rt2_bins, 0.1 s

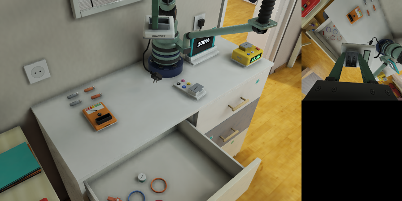R 231 295 1218, 0 -1 -100, -51 -86 1, 41. Camera 580 908 1535, -36 -66 -66, -88 48 0

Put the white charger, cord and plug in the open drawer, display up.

0 129 145 128 130 127 113 157
